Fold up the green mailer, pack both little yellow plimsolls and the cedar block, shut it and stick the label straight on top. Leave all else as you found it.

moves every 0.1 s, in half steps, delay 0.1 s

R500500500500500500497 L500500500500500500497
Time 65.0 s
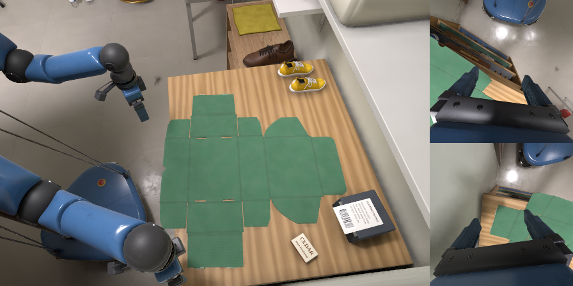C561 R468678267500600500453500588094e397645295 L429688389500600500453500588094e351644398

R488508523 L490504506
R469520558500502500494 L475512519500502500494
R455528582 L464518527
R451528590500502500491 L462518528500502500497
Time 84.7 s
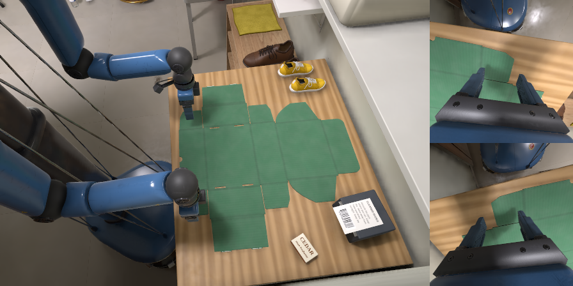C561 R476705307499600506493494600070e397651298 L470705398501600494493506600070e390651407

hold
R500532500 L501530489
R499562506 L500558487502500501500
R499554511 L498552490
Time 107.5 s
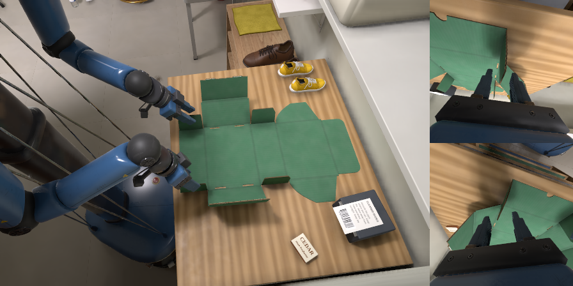C561 R477689323535593503446518582047e384649289 L475698385559580505492500600039e372645425

R495500533496474491497 L510542498501502471478
R497502534496476491500 L504526496502502483500
R495500533496476491500 L500508496501500494482
R493500532496474491500 L500500496
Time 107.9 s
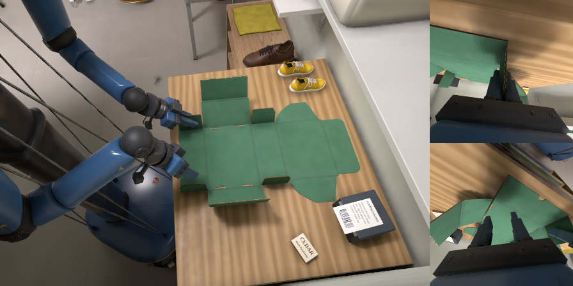C561 R475689330541591506433526569041e384648286 L476706384574567505493500600010e373644429

R493500532494474490500
R495500533494476490500
R495500533496476491497 L501500498499500502500
R495502533496476491500 L504498500498500513500
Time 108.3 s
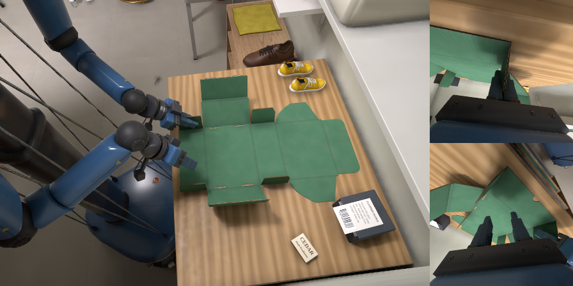C561 R474689337546588510423534554041e385648283 L476706384574567506492500600006e374644429

R493502532494474490496 L508496502497500523500
R493504532494474490500 L511496501498500530500
R495504533496476491500 L513496500498500535500
R495506533495476493500 L513496500497500537500
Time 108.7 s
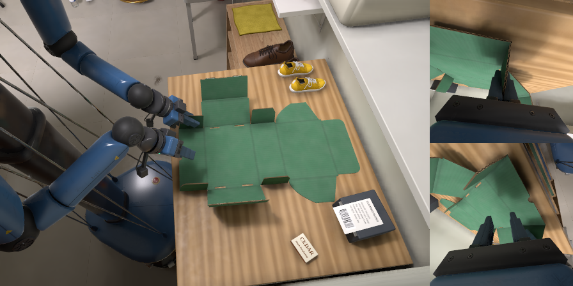C561 R473689345550585515417542536037e386648281 L478706384564577504493500600006e374646424

R495506533495474493497 L515496501497500538500
R495506533496474491500 L515496501496500540500
R493508532494476490500 L515498501497500541500
R491508531494476490500 L514500503498500539500
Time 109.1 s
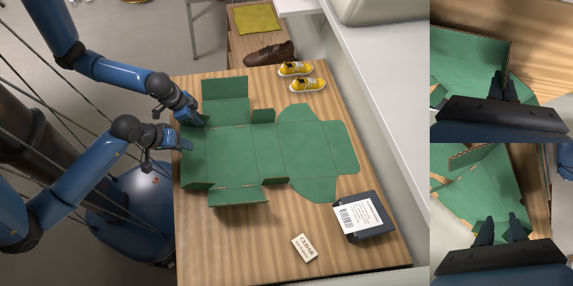C561 R471691352552583521415549518034e388648280 L481704384540592502493501600006e384650414

R491508531496476491500 L514502503498498539500
R493508532496476491500 L514502503498498539500
R496510531496476491497 L515502501498498539500
R505522525496484496500 L513504502498500539500
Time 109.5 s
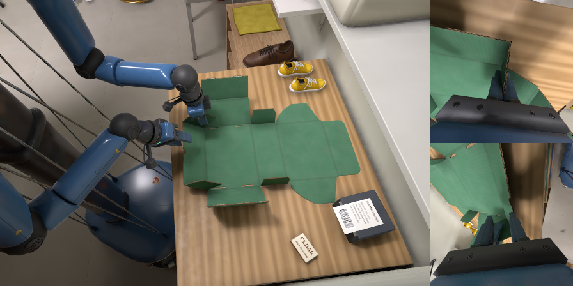C561 R470693359554580527417556500034e390648279 L484704384512599500493500600006e401651407

R518532518 L513504502498500535500
R528538516500500500494 L508504502498498521500
R530542517502500501484
R524536514
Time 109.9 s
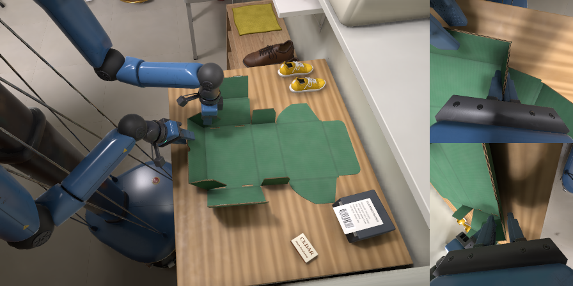C561 R473699364553579529418557493028e393649283 L487705384488599499493500600006e416650403

R518528509500502500484
R511516505
R507510504500500500500
hold
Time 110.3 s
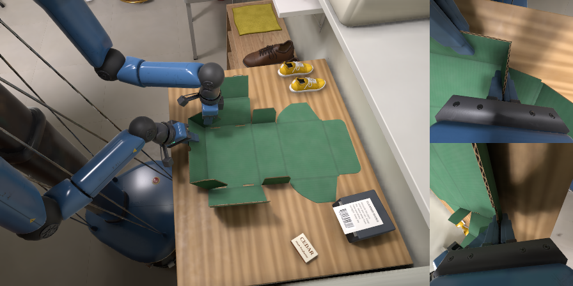C561 R477705366554579530418557494007e395650287 L487705384489599499492500600006e416650403

hold
hold
L496502498500500504516
hold
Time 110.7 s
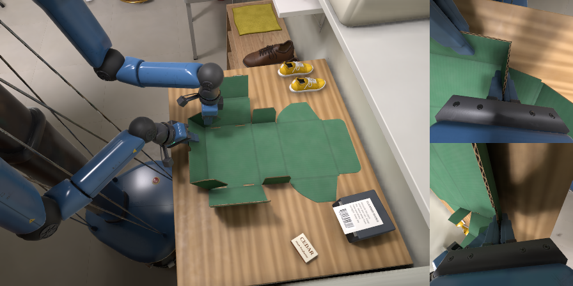C561 R477705366554579530419558494007e395650287 L487705384489599499492500600006e416650403

hold
hold
hold
hold
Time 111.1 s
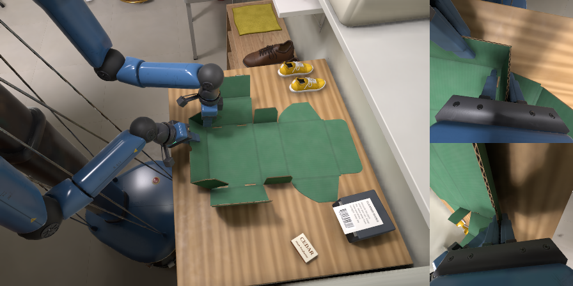C561 R478705366554578530419558494007e396650287 L486705384488599499493500600022e416650403

L500498500500500500504
hold
L504490500499500493500
L513472502501500480500
